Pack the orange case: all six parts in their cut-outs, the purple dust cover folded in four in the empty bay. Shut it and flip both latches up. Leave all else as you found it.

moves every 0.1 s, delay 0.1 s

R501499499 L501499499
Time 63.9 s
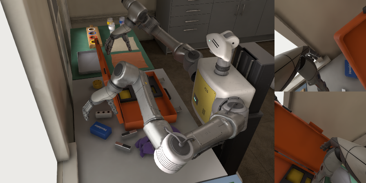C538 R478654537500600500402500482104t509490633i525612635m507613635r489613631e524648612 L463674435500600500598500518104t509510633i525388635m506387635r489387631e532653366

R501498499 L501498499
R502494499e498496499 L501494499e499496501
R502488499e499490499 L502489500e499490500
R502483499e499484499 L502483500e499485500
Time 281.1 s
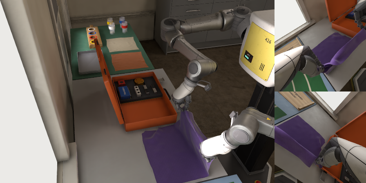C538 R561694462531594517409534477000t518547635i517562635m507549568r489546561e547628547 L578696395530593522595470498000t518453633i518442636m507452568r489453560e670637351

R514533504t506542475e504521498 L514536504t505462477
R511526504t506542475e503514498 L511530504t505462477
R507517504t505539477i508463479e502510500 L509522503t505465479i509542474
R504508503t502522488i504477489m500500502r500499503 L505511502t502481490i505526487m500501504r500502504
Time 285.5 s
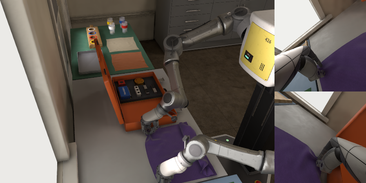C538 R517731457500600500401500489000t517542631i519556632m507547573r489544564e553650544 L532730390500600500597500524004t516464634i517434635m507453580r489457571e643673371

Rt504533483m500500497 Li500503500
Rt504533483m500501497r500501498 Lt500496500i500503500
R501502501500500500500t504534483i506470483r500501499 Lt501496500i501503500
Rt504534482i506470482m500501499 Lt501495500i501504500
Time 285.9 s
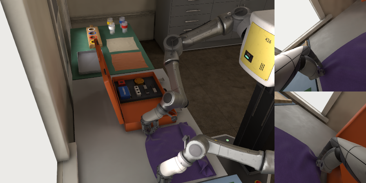C538 R517730457500600500401500489000t517542631i519556632m507547570r489545561e553650544 L532730390500600500597500524000t517461634i517437635m507453580r489457571e643673371

Rt504534482 Lt501495500
Rt504535482i506469481r500501500 Lt501494499i500504500
Rt504535482 Lt500499499i500505500
Rt504535482 Li500505500
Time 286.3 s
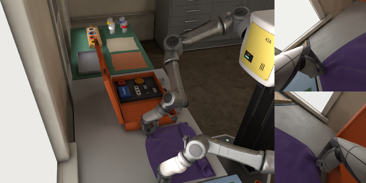C538 R517730457499600500401499489000t517542632i519555632m507548568r489546560e553650544 L532730390500600500597500524000t517459635i518439636m507453580r489457571e642673371

Rt505536481i507468480 Lt501494498i501505498
Rt505536481 Lt503476491i504520490m500500497r500500498
Rt505536481 Lt505461482i507533480r500500497
Rt505536481 Lt506457476i509539474m500500496r500500497
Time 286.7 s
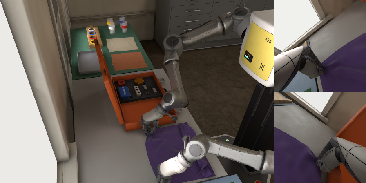C538 R517730457499600500401500489000t517542632i518555633m507548568r489547560e553650544 L532730390500600500597500524000t517457634i518442636m507453580r489457571e643673371

Rt505536481 Lt506458476i509539475m500500497r500500497
Rt505537481i507468480 Lt506460477m500500497r500500497
Rt505537480 Lt506460476m500500497r500500497
Rt505537480 Lt506460477m500500497r500500497
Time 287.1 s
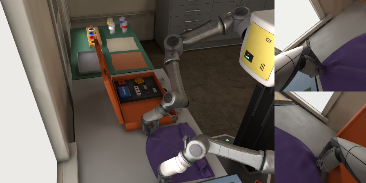C538 R518730457499600500401499489000t517541633i518555633m507548568r489547560e553650544 L533730390500600500597500524000t518454634i518442635m507453575r489457567e643673371

Rt505538480i507468480 Lt506460476m500500497r500499497
Rt505538480 Lt506460476m500500497r500499497
Rt505538480 Lt506460476m500500497r500499497
Rt505539479 Lt506460477m500500497r500499498
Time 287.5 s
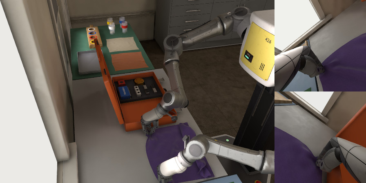C538 R517730457500600500401500489000t517541633i519554633m507548568r489547560e553650544 L532730390500600500597500524000t518454634i518442635m507452572r489456564e643673371

R501502502t505539479i507468479 Lt506460477m500499497
Rt505539479 Lt506460477r500499499
Rt505539479 Lt506460477r500498499
Rt505539479 Lt506460477
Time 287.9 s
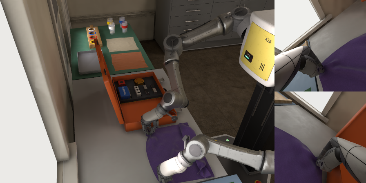C538 R518730457500600500401500489000t517541633i519554633m507548568r489547560e553650544 L532730390500600500597500524000t518454634i518442635m507452569r489455561e643673371

Rt505539479 Lt506460477
Rt505539479 Lt506460477
Rt505539479 Lt506460477
Rt505539479 Lt506460477
Rt505539479 Lt506460477
Rt505539479 Lt506460477
Rt505539479 Lt506460477
R501501501t505539479 Lt506460477
Rt505539479 Lt506460477
Rt505539479 Lt506460477
R500501501t505539479 Lt506460477
Rt505539479 Lt506460477
Rt505539479i507467479 Lt506460477
Rt505539479 Lt506460477
Rt505539479 Lt506460477
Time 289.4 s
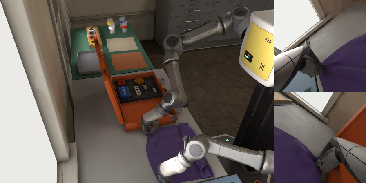C538 R518730457500600500401500489000t517541633i519554633m507548568r489547560e553650544 L532730390500600500597500524000t518454634i518442635m507451568r489453560e643673371

Rt505540479 Lt506460477
Rt505540479i507467479 Lt506460477
Rt505540479 Lt506460477
Rt505540478 Lt506460477
Rt505541478i507466478 Lt506460477
R501500502t506541478 L502502501t506460477
R501497502t506541478 L501499501t506460477
R501492501t506541478 L501493501t506460477
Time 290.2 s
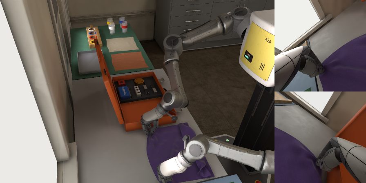C538 R517730457500600500401500489000t517541634i519553634m507548568r489547560e553650544 L532730390500600500597500524000t518454634i518442635m507451568r489453560e643673371

R500484501t506542477i508466477 L501484501t506460477
R501477501t505538480i507468480m500501499 L502475501t506460477
R502473501t504531486i505475487r500500499 L502472501t506461477
R501475501t502524491i503483492e495484500 L501474501t505461477
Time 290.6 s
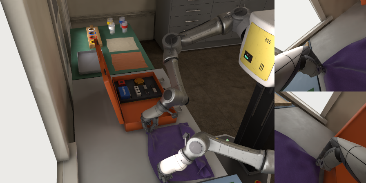C538 R517724457500600500401500489000t517541634i519553634m507548568r489547560e552647546 L533725389500600500597500525000t518453634i518442635m507451568r489453560e643671370

R500482501t502521492i503485493 L500480500t505461477
R500489501t503522492 L500487501t505461477
R501495501t503522492 Lt505461477
R501497501t502522492 Lt505461477
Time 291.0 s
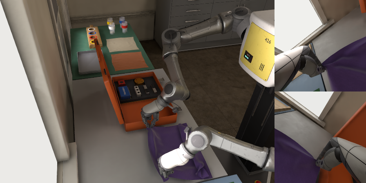C538 R517717457500600500401500489000t517540635i518553634m507549567r489547560e550642546 L533717389500600500597499525000t518453634i518442635m507451568r489453560e642667368

Rt502522492 Lt505461477
Rt502522492i503484493 Lt505461477
Rt502522492 Lt505461477
Rt502522492 Lt505461477
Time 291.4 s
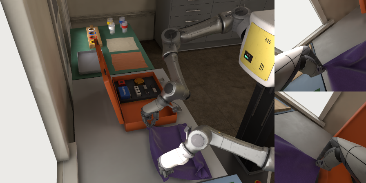C538 R517716457500600500401500489000t517540635i518553634m507549567r489547560e550642546 L533716389501600500597499525000t518453634i518442635m507451568r489453560e642667367

Rt503523492 Lt505461477
R501499500t503523492 Lt505461477
Rt503523491 Lt505461477
Rt503523491 L501498501t505461477
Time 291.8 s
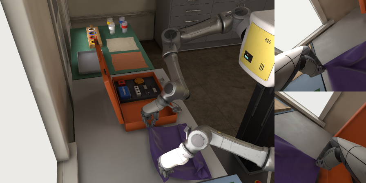C538 R517716457500600500401500489000t517540635i519553634m507549567r489547560e550642546 L533716389501600501597499525000t518453634i518442635m507451568r489453560e642667367

Rt503523491 Lt505461477
Rt503523491 Lt505461477
Rt503523491 Lt505461477
Rt503523491 Lt505461477
Rt503523491 Lt505461477
Rt503523491 Lt505461477
Rt503523491 Lt505461477
Rt503523491 Lt505461477
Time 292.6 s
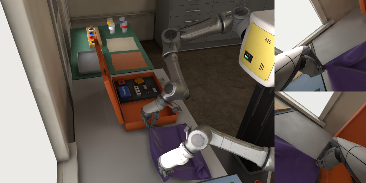C538 R517716457500600500401500489000t517540635i519553634m507549567r489547560e550642546 L533716389501600500597499525000t518453634i518442635m507451568r489453560e642667367

Rt503523491 Lt505461477
R500498501t503523491 L501498501t505461477
R500493501t503523491 L500492501t505461477
R499485501t503523491 L499484501t505461477
R497471500501499500500t503523491 L498471500501500501500t505461477e494484494
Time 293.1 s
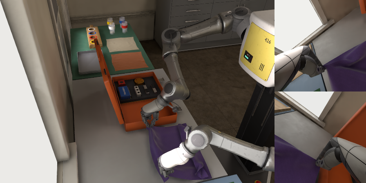C538 R517715457500600500401500489000t517540635i519553634m507549567r489547560e550641546 L532715389501600500597499525000t518453634i518442635m507451568r489453560e642667367

R496460500501498500500t503523491 L497460499t505461477
R495452500501498500500t503525490i504481491r500500501e494468499 L496451499501500500500t505461477
R495448499502497500500t503523491i503483492 L495448499501500500500t505461477
R494446499t503525490i504481491 L495446499502501500500t505461477
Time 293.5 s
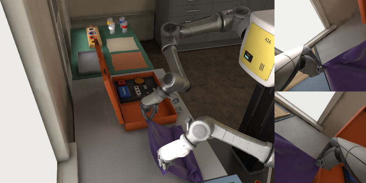C538 R516701456500600501401500487000t517540635i518553634m507549567r489547560e548632547 L531700389500600502597500525000t518453634i518442635m507451568r489453560e640659364

R494446499502498500500t502523491i503483492 L495445499t505461477
R493446499502497500500t502523491e499467498 L494445499502500500500t505461477
R493447499t503525490i504481491e500466497 L494446499t505461477e487472497
R494450499501498500500t502523491i502483492 L495450499501500500500t505461477
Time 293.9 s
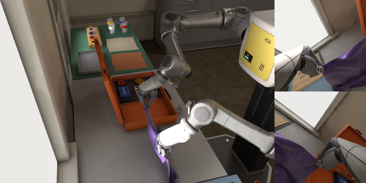C538 R512678455499600504401500483000t517540635i519553635m507549567r489547560e547617547 L528678388499600504597500524000t518453634i518442635m507451568r489453560e635648361

R494453499501498501500t502523491 L495452499501500500500t505461477
R494457499502498501500t503523491 L495457499t505461477
R494458499501498500500t503523491 L494458499501500501500t505461477
R494460499501498500500t503522491e504477494 L495460499t505461477
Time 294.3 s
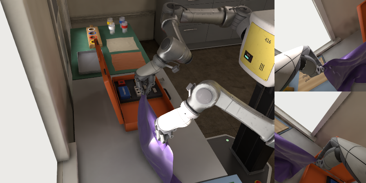C538 R509658454498600506402499480000t517540635i520553635m507549567r489547560e547606547 L526658387499600506597499524000t518453634i518442635m507451568r489453560e630637361

R494460499t502522491 L495460499501500500500t505461477
R494460499501499501500t502522491 L495459500501500500500t505461477
R494460499501498500500t502522491 L495459500t505461477
R494461499501498500500t502522491 L494461499501500501500t505461477
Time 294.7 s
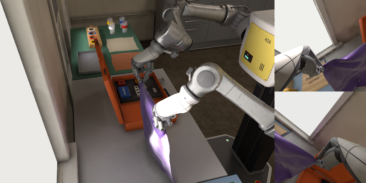C538 R507644453498600507402500478000t517541635i520553635m507549567r489547560e549596545 L523643386499600507597499525000t518453634i518442635m507451568r489453560e625628362

R494464500501499501500t502522492 L495464499t505461477
R496472500501499501500t502522492 L497472500t505461477
R498481500t502522491e504490493 L498481501t505461477
R499491501t502522491 L499491501t505461477
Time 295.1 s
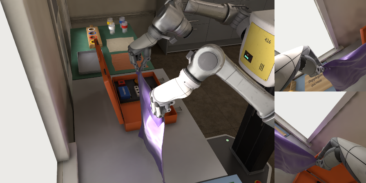C538 R504627452498600509403500476000t517541635i520554635m507549567r489547560e551589542 L521627385498600509597500524000t518453634i518442635m507451568r489453560e620621364

Rt502522491 Lt505461477
Rt502522491 L501499501t505461477
Rt502522492 Lt505461477
Rt502522492 Lt505461477
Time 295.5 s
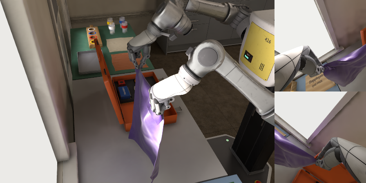C538 R503625452498600509403500476000t517541635i520553635m507549567r489547560e552587541 L520625385498600509597500524000t518453634i518442636m507451568r489453560e620619365

Rt502522491 Lt505461477
Rt502522491 Lt505461477
Rt502522491 Lt505461477
Rt502522491 Lt505461477
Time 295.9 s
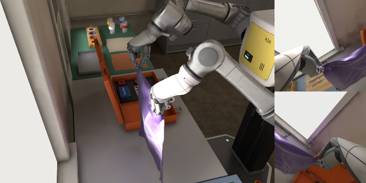C538 R503625452498600509403500476000t517541635i520554635m507549567r489547560e552587541 L520625385498600508597500524000t518453634i518442635m507451568r489453560e620619365

Rt502522491 Lt505461477
Rt502522491 Lt505461477
Rt502522491 Lt505461477
Rt502522492 Lt505461477
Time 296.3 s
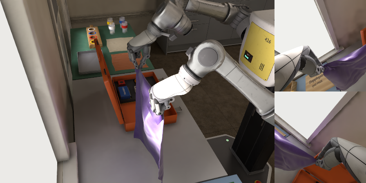C538 R503625452498600509403500476000t517541635i520553635m507549567r489547560e552587541 L520625385498600508597500525000t518453634i518442635m507451568r489453560e620619365

Rt502522492 Lt505461477
Rt502522491 Lt505461477
Rt502522491 Lt505461477
Rt502522491 Lt505461477
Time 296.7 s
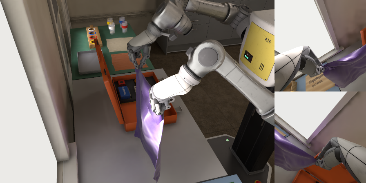C538 R503625452498600509403500476000t517541635i520554635m507549567r489547560e552587541 L520625385498600508597500525000t518453634i518442635m507451568r489453560e620619365

Rt502522491 Lt505461477
Rt502522491 Lt505461477
Rt502522491 Lt505461477
Rt502522492 Lt505461477
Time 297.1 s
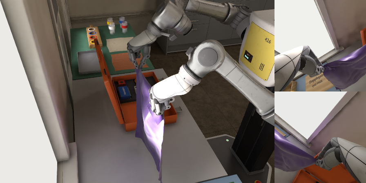C538 R503625452498600509403500476000t517541635i520553635m507549567r489547560e552587541 L520625385498600508597500525000t518453634i518442635m507451568r489453560e620619365

Rt502522492 Lt505461477
Rt502522491 Lt505461477
Rt502522491 Lt505461477
Rt502522491 Lt505461477
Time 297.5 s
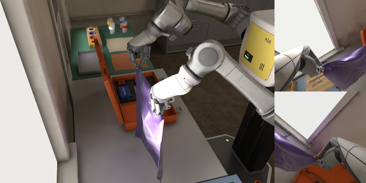C538 R503625452498600509403500476000t517541635i520554635m507549567r489547560e552587541 L520625385498600508597500524000t518453634i518442635m507451568r489453560e620619365

Rt502522491 Lt505461477
Rt502522491 Lt505461477
Rt502522491 Lt505461477
Rt502522491 Lt505461477
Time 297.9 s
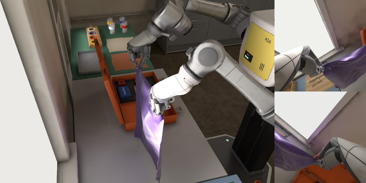C538 R503625452498600509403500476000t517541635i520553635m507549567r489547560e552587541 L520625385498600508597500525000t518453634i518442635m507451568r489453560e620619365

Rt502522492 Lt505461477
Rt502522492 Lt505461477
Rt502522491 Lt505461477
Rt502522491 Lt505461477
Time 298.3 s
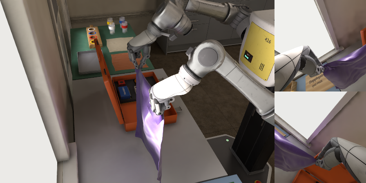C538 R503625452498600509403500476000t517541635i520554635m507549567r489547560e552587541 L520625385498600508597500524000t518453634i518442635m507451568r489453560e620619365

Rt502522491 Lt505461477
Rt502522491 Lt505461477
Rt502522491 Lt505461477
Rt502522491 Lt505461477
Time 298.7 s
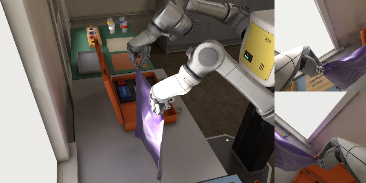C538 R503625452498600509403500476000t517541635i520553635m507549567r489547560e552587541 L520625385498600508597500525000t518453634i518442635m507451568r489453560e620619365

Rt502522492 Lt505461477
Rt502522492 Lt505461477
Rt502522491 Lt505461477
Rt502522491 Lt505461477
Rt502522491 Lt505461477
Rt502522491 Lt505461477
Rt502522491 Lt505461477
Rt502522491 Lt505461477
Rt502522492 Lt505461477
Rt502522492 Lt505461477
Rt502522491 Lt505461477
Rt502522491 Lt505461477
Rt502522491 Lt505461477
Rt502522491 Lt505461477
Rt502522491 Lt505461477
Rt502522491 Lt505461477
Rt502522492 Lt505461477
Rt502522492 Lt505461477
Rt502522491 Lt505461477
Rt502522491 Lt505461477
Rt502522491 Lt505461477
Rt502522491 Lt505461477
R501500502t502522491 L501500502501500500500t505461477
R501502504t502522491 L501506504502500500500t505461477
R500505506t502522491 L500512506503500501500t505461477
R500507508t502522492 L500515507503500501500t505461477
R500507507t502522492 L500514506503500501500t505461477
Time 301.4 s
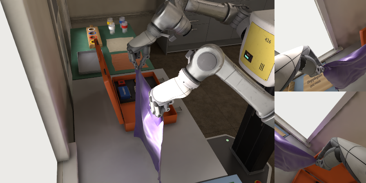C538 R503627453497600509403500476000t517541635i520553635m507549567r489547560e551588542 L520629386498599512597500525000t518453634i518442636m507451568r489453560e620622364

Rt502522491 L500508505t505461477
R501500503t502522491 Lt505461477
R502499502t502522491 L502499502t505461477
R506500503t502522491 L506500503500501500500t505461477
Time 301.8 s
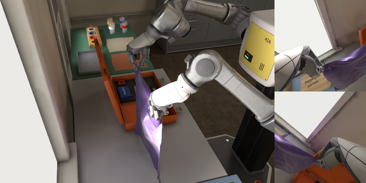C538 R502628455498600509403500476000t517541635i520554635m507549567r489547560e551589544 L519632388497599514597500525000t518453634i518442636m507451568r489453560e621625364

R514503505500500499500t502522491 L515503505500502500500t505461477
R524506508t502522491 L524506507500503499500t505461477
R533509510500500498500t502522492 L532509508501504499500t506461477
R537512510t503525490i502480490e499501512 L537511510501505499500t506461477
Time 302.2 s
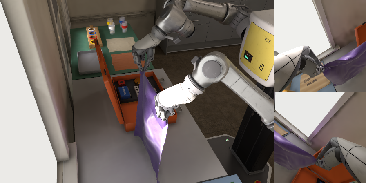C538 R509631456498600509403500476000t517541635i520553635m507549567r489547560e550590547 L526634389498599514598499522000t518453634i518442636m507451568r489453560e625626362

R537516510501500497500t503529487i503476487 L538515510501506498500t506461477e529505487
R536519510502500495500t504533484i504472484 L537518510501506496500t506461477
R534522510502500494500t505537481i506469481 L534521509502505495500t506461477
R532524509502500493500t505540478i507465478 L532524509502504494500t506461477
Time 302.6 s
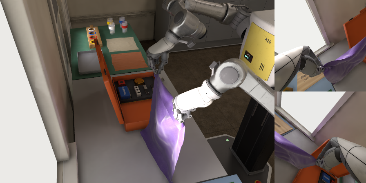C538 R525638460503599510403505476000t517541634i519553634m507549567r489547560e550590552 L542641393502599515599496514000t518453634i518441636m507451568r489453560e638628356

R531526509502500493500t506543476i508463475 L531526509502505493500t506461477
R530528508502500493500t506542476 L529527509502505493500t505461477
R527529508502500493500t506543476 L527529508503504494500t505461477
R525531507502500493500t506543476 L526531507503504494500t505461477
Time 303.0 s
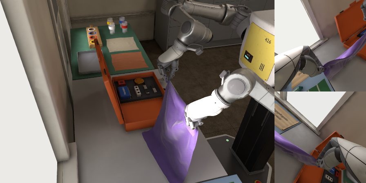C538 R538650464512599512404514476000t517541634i519553634m507549567r489547560e548596554 L555653397511598517599487508000t518453634i518441636m507451568r489453560e648631353

R524533507502500493500t506543476i508463476 L524532506502503494500t505461477
R523534507501500493500t505539480i507467480r500500499 L522533506502503494500t505461477i509541474
R521535506501500493500t504532486i505474486m500500499e497520501 L521535507502503494500t505462477
R519535506501500494500t503524490i504481491r500501498 L520535507502503494500t505462477
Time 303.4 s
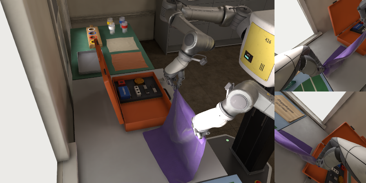C538 R547662466520597514406523476000t517541635i519553635m507549567r489547560e547604554 L564665399519596520598480503000t518452634i518441636m507451568r489453560e657635352

R519536506502500494500t503526490i504479490r500500499 L519535506502503494500t505462477
R518532505502500494500t502523491i503482492 L517532505502502495500t505462477
R513524504501500495500t502523491m500500501r500500501 L513524504502502496500t505462477
R508514503t503523491r500500501 L509514503t505462477
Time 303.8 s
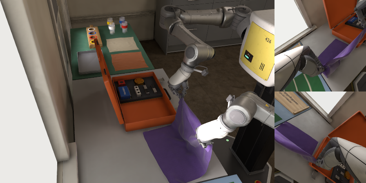C538 R555677468528594517408532477000t517541635i519553635m507549566r489547559e546613554 L572680401527594522596472499000t518452633i518441636m507451568r489453560e662640352

R504506503500500499500t503523491 L505506502t505462477
Rt502523491 Lt505462477
Rt502523491 Lt505462477
R501499501t502523491 Lt505462477
Rt502523491 Lt505462477
Rt502523491 Lt505462477
Rt502523491 Lt505462477
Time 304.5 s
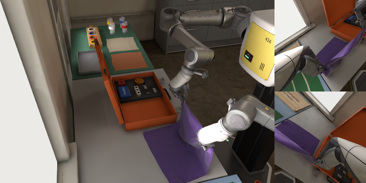C538 R557681468531594517409534477000t517541635i520554635m507549567r489547560e546616554 L574685401529593522595470497000t518452633i518441636m507451568r489453560e664641352

Rt502523491 Lt505462477
Rt502523491 Lt505462477
R499500501500500501500t502523491 L500500501499499500500t505462477
R495504499500499502500t502523491 L498503501498498501500t505462477
R488510497500498505500t502523491 L494507500497495503500t505462477
R480517495500497508500t502523491 L490513498496492506500t505462477
R474522493501497511500t503525490i503479490 L487518497494490508500t505462477
